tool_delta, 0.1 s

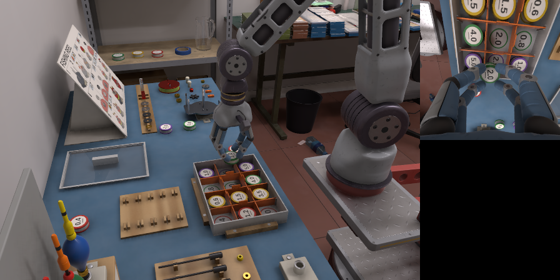R 54 511 738, 0 100 1, -94 1 -34, 15, tips 19 -14 147, 18 17 147, -18 16 147, -18 -16 148. Camera 583, 0 54 84, 100 0 0

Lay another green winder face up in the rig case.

R545517501500501509485t500504498i500492497m500493497r500508497
